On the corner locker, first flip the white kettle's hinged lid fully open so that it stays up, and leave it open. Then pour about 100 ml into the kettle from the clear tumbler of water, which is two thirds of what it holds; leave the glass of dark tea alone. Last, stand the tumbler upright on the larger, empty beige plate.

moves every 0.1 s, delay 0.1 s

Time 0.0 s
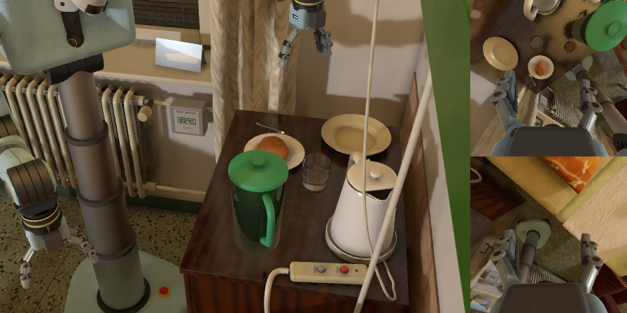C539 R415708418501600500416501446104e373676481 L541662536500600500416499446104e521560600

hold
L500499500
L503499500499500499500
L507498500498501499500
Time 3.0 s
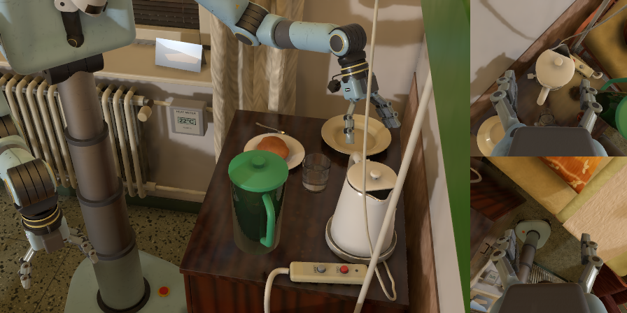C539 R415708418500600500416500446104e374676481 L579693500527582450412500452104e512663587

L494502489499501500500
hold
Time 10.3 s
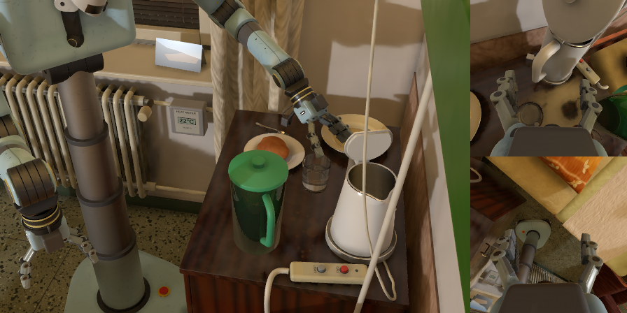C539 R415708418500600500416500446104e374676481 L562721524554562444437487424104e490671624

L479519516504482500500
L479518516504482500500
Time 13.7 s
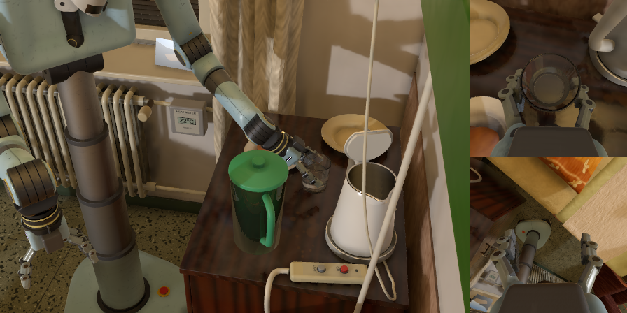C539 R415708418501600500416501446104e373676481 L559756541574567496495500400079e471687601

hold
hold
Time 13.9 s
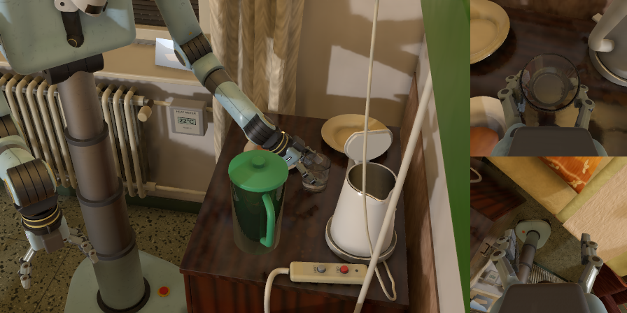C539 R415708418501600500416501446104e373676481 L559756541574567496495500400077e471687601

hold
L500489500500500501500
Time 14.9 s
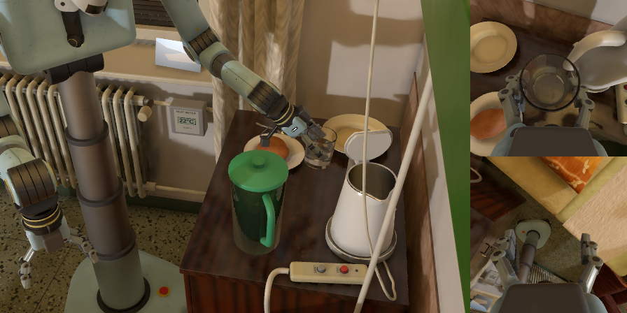C539 R415708418500600500416500446104e373676481 L558725534570572499503495400077e477685604

L491453472497492503500
L488456468497491503500
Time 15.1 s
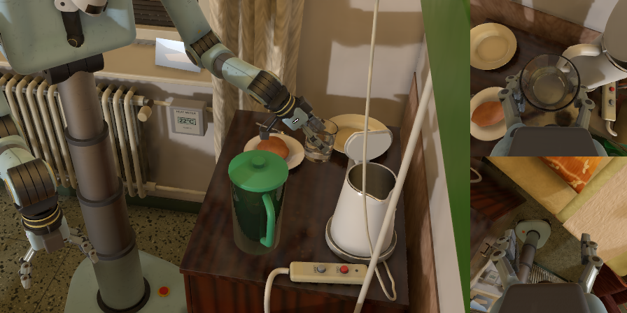C539 R415708418500600500416500446104e374676481 L557715529568573501509494401076e479685598

L486459465497490503500
L487463461498488502500
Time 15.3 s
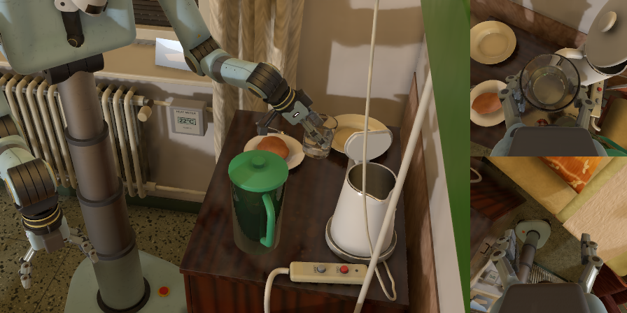C539 R415708418500600500416500446104e374676481 L554707522566575504516492402076e479686589

L489468457499486501500
L494475454499484500500
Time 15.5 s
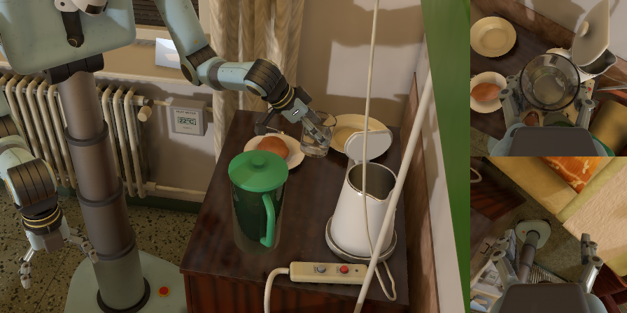C539 R415708418500600500416500446104e374676481 L552700514564576510525492404076e477686575

L499482453499483499500
L507489455500484499500
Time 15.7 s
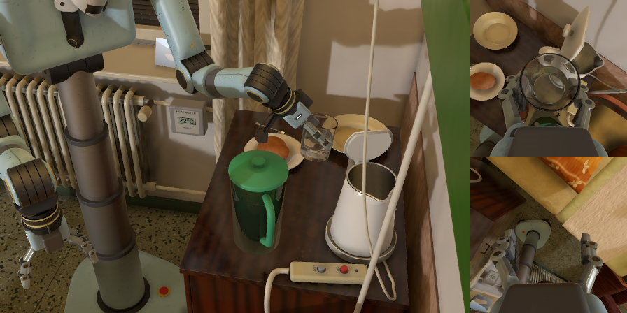C539 R415708418500600500416500446104e374676481 L551696504562576518537492407076e475682560

L514495459500485499500
L520499466498486500500
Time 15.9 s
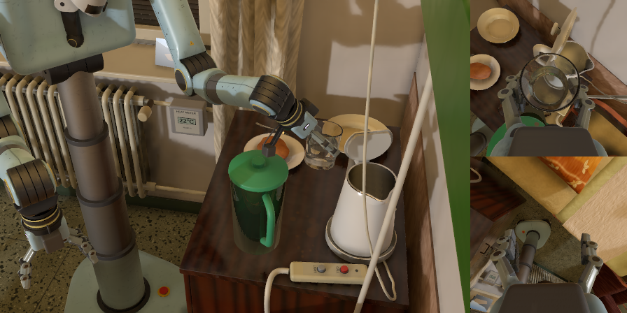C539 R415708418501600500416500446104e374676481 L552694494560576526548492413076e476676546

L525501472496487502500
L531502480494489504500
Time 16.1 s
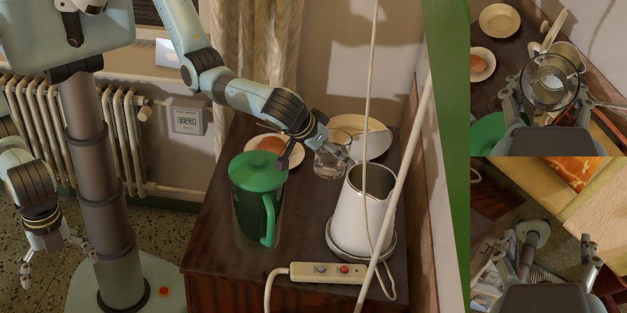C539 R415708418501600500416500446104e374677481 L557695487556576532557492418076e481667537

L534503487492491505500
L533503493491494505500
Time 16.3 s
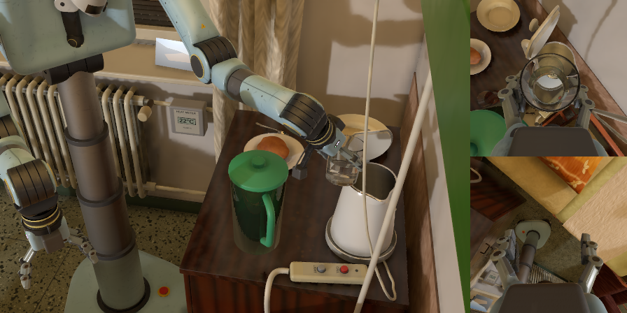C539 R415708418501600500416500446104e373676481 L564696483551579533564491423076e488657531

L530502497491496505500
L523500500493497505500
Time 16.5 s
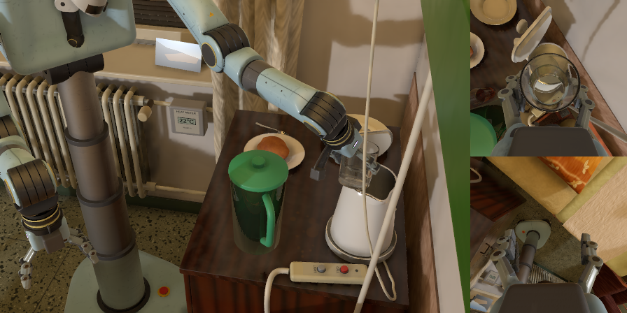C539 R415708418501600500416500446104e373676481 L572697481546584530568489427076e497644528

L515499501495498504500
L507499501
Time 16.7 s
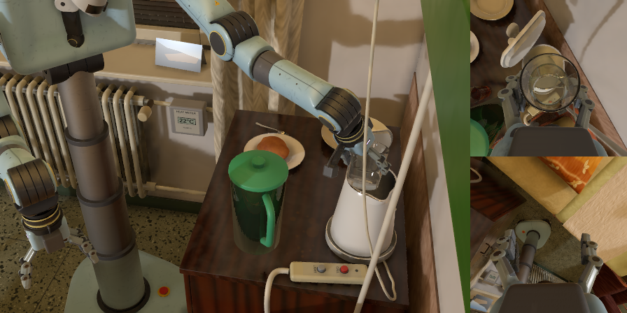C539 R415708418501600500416500446104e373676481 L575697481543586528569489429076e500640527

hold
hold
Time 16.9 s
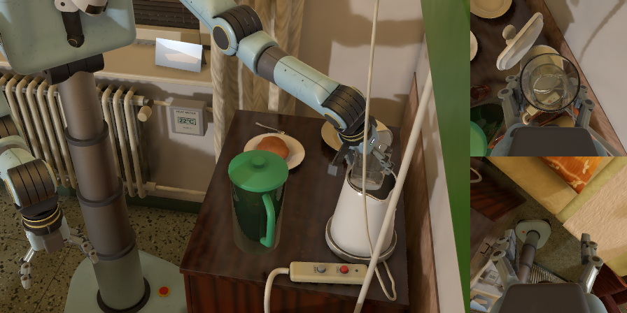C539 R415708418501600500416501446104e373676481 L576697481542587527569488429076e502636527

hold
L500499498495500502500
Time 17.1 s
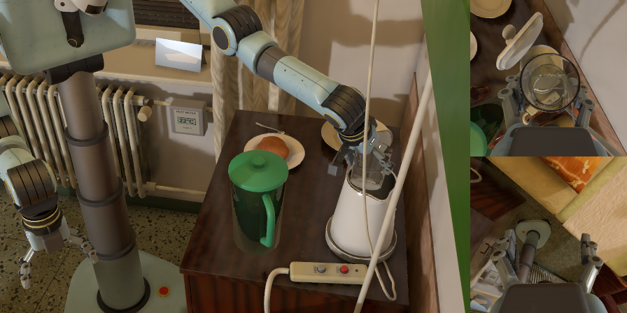C539 R415708418501600500416501446104e373676481 L576697481542587527569488429076e502636527

L500500496490500505500
L500501495486500507500
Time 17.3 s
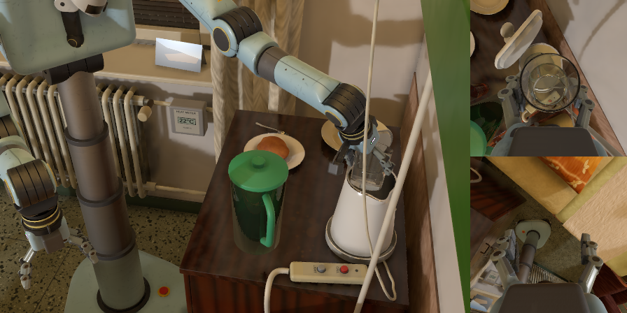C539 R415708418501600500416501446104e373676481 L576698480539590521570486430076e502639529

L500502494483500508500
L499501494482500508500
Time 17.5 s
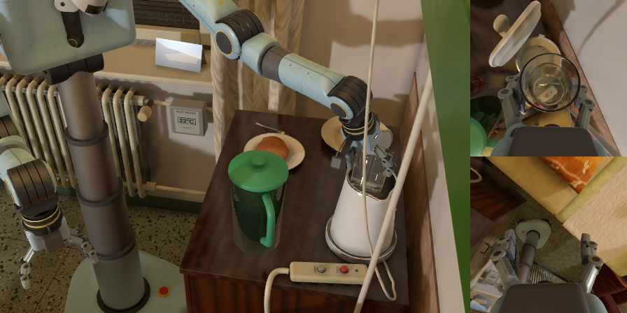C539 R415708418501600500416501446104e373676481 L576699479534594510571482432076e504643533

L498500494482500508500
L498499495482500508500
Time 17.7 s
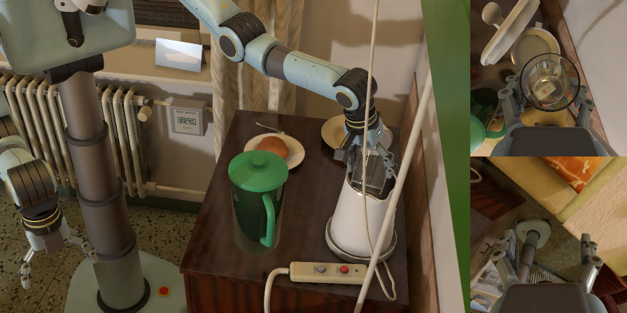C539 R415708418501600500416501446104e373676481 L576699478528596497572477435076e505646537

L498499495482500509500
L498499495482500509500
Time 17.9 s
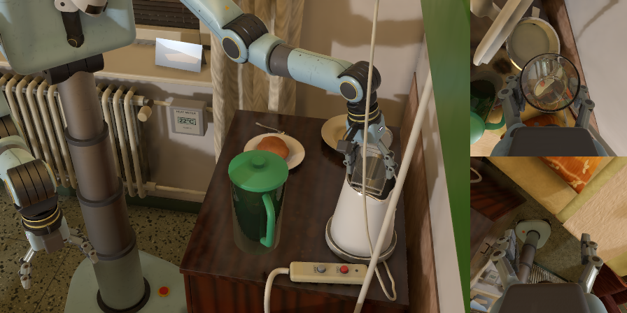C539 R415708418501600500416501446104e373676481 L576699477523597488573475437076e506648539

L498498496482500508500
L498498498486500506500
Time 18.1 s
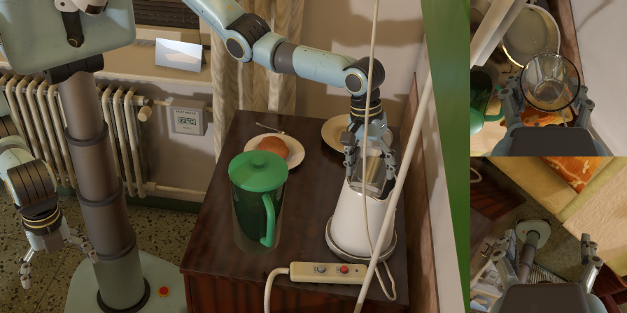C539 R415708418501600500416501446104e373676481 L575699476517596476575472440076e508650544

L498498499490500504500
L498498498492500504500
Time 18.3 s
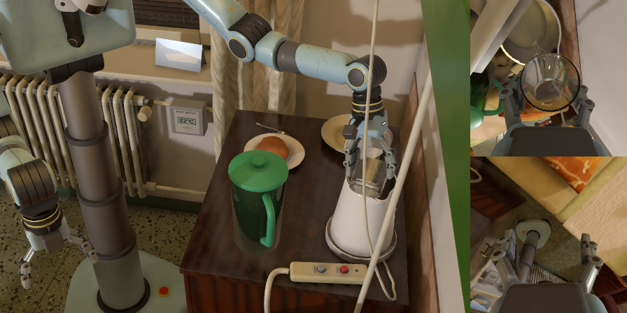C539 R415708418501600500416501446104e373676481 L575699475513594467576470443076e509652548

L499499499493500503500
L499499499493500503500
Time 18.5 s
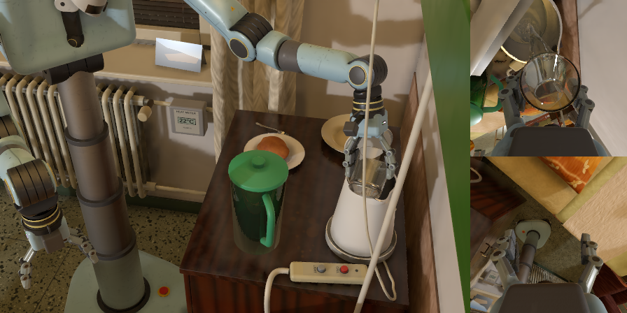C539 R415708418501600500416501446104e373676481 L575699475510592461577468445076e510653550

L498499499493500503500
L499499500494500503500
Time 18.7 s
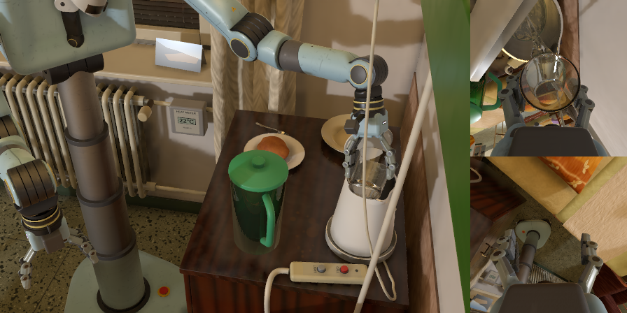C539 R415708418501600500416501446104e373676481 L575700474508590457578468446076e511653551

L499499500494500503500
L499499500494500503500
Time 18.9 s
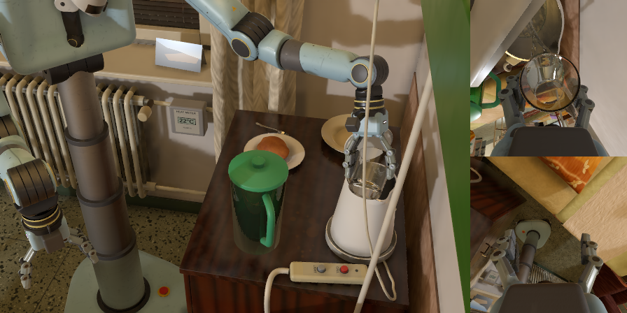C539 R415708418501600500416501446104e373676481 L575700474506588454579467448076e511654553

L499499499495500502500
L499499500496500502500
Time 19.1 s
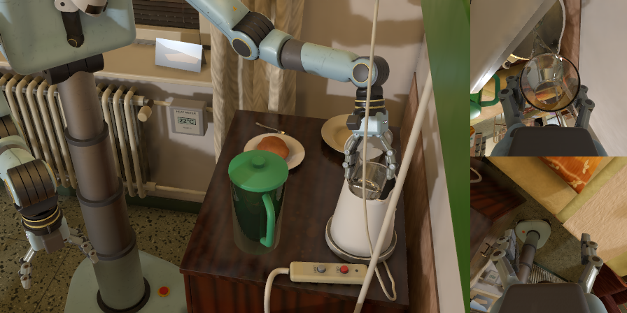C539 R415708418501600500416501446104e373676481 L575700474504587450579467449076e512654554

L499499500496500502500
L499499501499500500500
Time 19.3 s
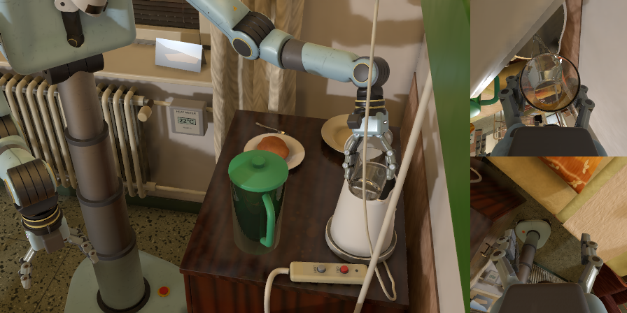C539 R415708418501600500416501446104e373676481 L574700474503585448580467450076e512654555

L500498501503500498500
L500497502509500495500
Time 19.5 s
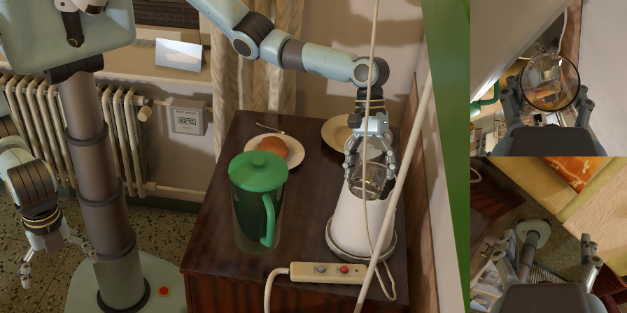C539 R415708418500600500416500446104e373676481 L575700474504586449580466450076e512654555

L500496504515500493500
L500495504517500492500
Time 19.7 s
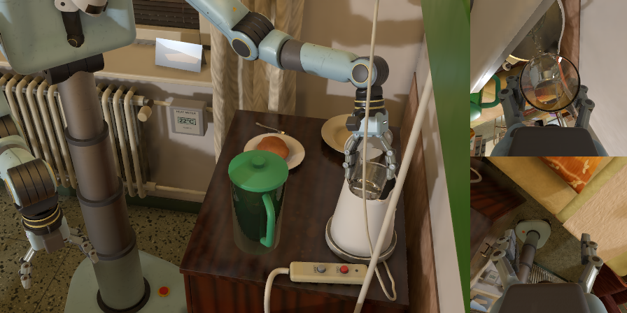C539 R415708418500600500416500446104e373676481 L575700475507589455578467447076e511654554

L501496504518500492500
L501497504518500492500
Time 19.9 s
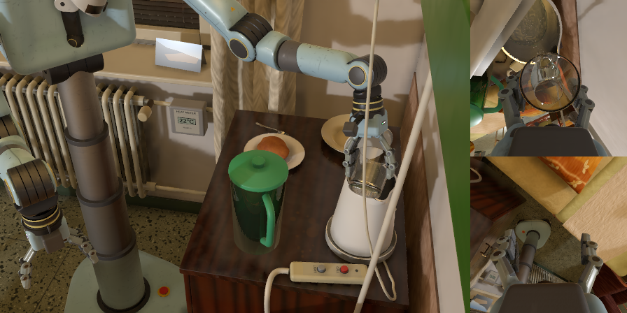C539 R415708418500600500416500446104e374676481 L575699475513593467576469443076e510653550

L501498505518500491500
L501498505517500491500
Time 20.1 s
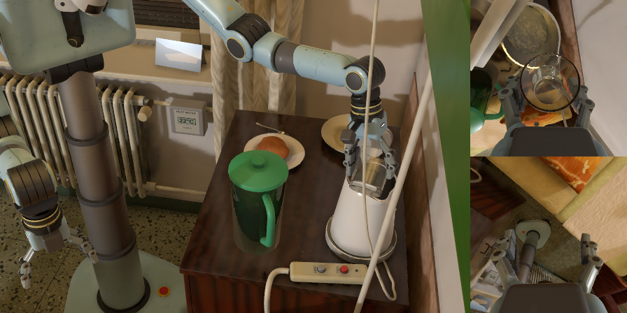C539 R415708418500600500416500446104e374676481 L576699476520596483574473438076e508649542

L501497506517500492500
L501496506518500492500
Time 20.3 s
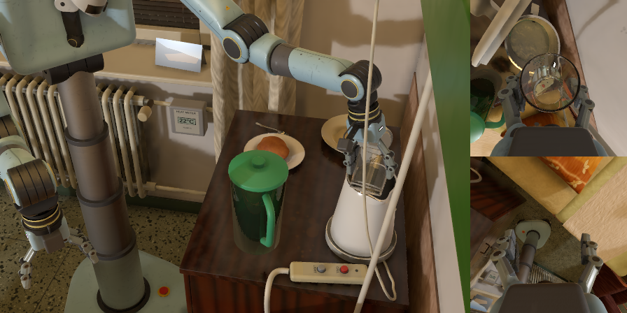C539 R415708418500600500416500446104e374676481 L576699477525596491573476436076e507648540

L500496507518500491500
L499495507518500491500
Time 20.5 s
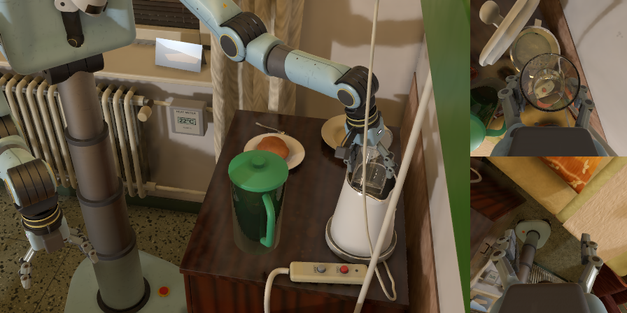C539 R415708418500600500416500446104e374676481 L576699478531595504571480433076e505645536

L499495508517500492500
L499495506514500494500
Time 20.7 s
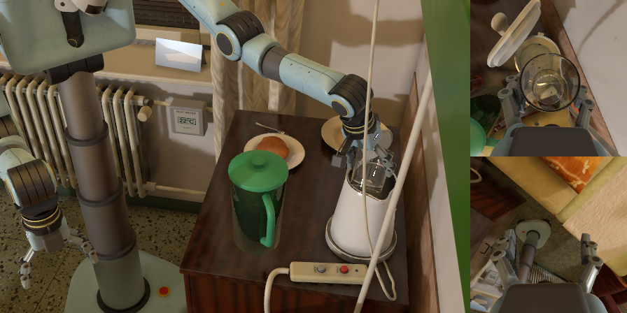C539 R415708418500600500416500446104e374676481 L576698480537592516570484431076e503642532

L499496505509500495500
hold
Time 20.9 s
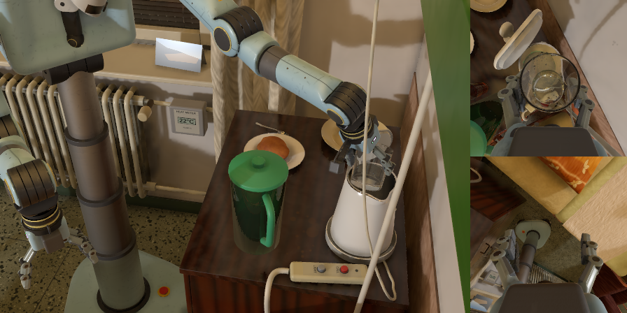C539 R415708418500600500416500446104e374676481 L576698481541588525570488429076e502638528

L499498502501500499500
L500498500501500500500
